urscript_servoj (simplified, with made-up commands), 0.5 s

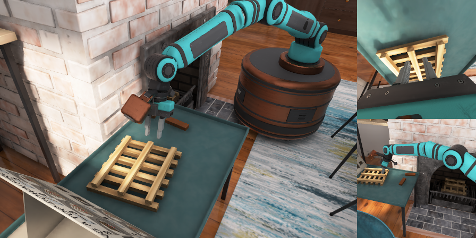R joints 98 65 42 12 57 -36, -77 -1151 536, 14 -32 -94, 92 39 0, 33. Base. Camera 404 -1609 1100, -50 62 -60, 76 65 3
servoj([1.7181, 1.1299, 0.7286, 0.2078, 0.9924, -0.6348])
rq_move(179)
set_base([0.000, 0.000, 0.0000])

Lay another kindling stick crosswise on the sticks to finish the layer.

servoj([1.7171, 1.1253, 0.7336, 0.2041, 0.9884, -0.6329])
set_base([-0.036, -0.096, -0.0009])
